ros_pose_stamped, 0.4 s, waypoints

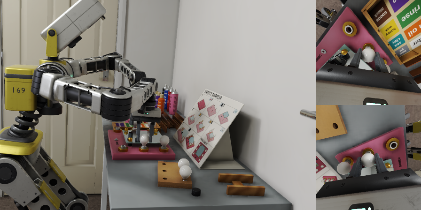R 408 -165 77, 0 0 -100, -99 16 0, 37. L 404 99 78, 0 0 -100, 80 60 0, 37. Base. Camera 205 -1303 430, 21 96 -18, 98 -19 8
right_pose: {position: {x: 0.4076, y: -0.1653, z: 0.0775}, orientation: {x: -0.648, y: 0.762, z: -0.001, w: 0.001}}
right_gripper: {position: 0.0371}
left_pose: {position: {x: 0.4036, y: 0.0989, z: 0.0784}, orientation: {x: -0.448, y: -0.894, z: -0.001, w: 0.001}}
left_gripper: {position: 0.0368}
base: {forward: 0.0000, left: 0.0000, turn_left: 0.000}

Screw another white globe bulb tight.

right_pose: {position: {x: 0.4066, y: -0.1646, z: 0.0773}, orientation: {x: -0.894, y: 0.448, z: -0.001, w: 0.001}}
right_gripper: {position: 0.0481}
left_pose: {position: {x: 0.4036, y: 0.0989, z: 0.0785}, orientation: {x: -0.172, y: -0.985, z: -0.001, w: 0.001}}
left_gripper: {position: 0.0478}
base: {forward: 0.0002, left: 0.0000, turn_left: 0.000}
